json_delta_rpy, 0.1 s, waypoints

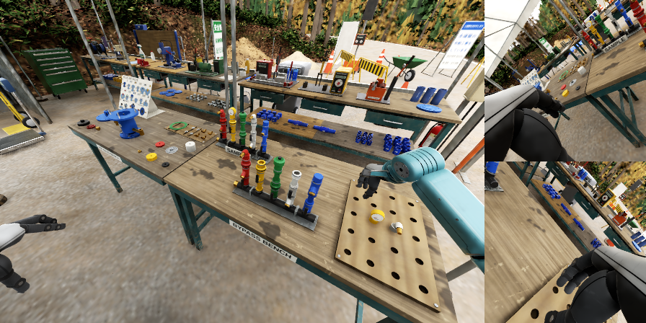R 496 -488 166, 0 0 -100, 89 -46 0, 36, tips 15 21 125, 24 73 126, 6 73 126. L 373 389 229, 26 -2 -97, -96 10 -26, 96, tips 15 12 123, 21 -106 124, 4 -106 125. Base. Head -8 38. Camera 134 -12 620, 78 -11 -61, -14 -99 0

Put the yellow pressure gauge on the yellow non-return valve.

{"right": {"position": {"x": -21.0, "y": -77.8, "z": -60.0}, "rotation": {"roll": -0.2, "pitch": 0.0, "yaw": -6.9}, "thumb": {"thumb_x": -0.1, "thumb_y": 0.2, "thumb_z": 0.0}, "index": {"index_x": 0.0, "index_y": -0.1, "index_z": 0.0}, "middle": {"middle_x": 0.0, "middle_y": 1.3, "middle_z": 0.0}}, "left": {"position": {"x": -0.8, "y": 0.1, "z": 0.3}}, "base": {"forward": 0.2, "left": -0.4, "turn_left": 0.0}, "head": {"pan": 0.8, "tilt": -0.1}}
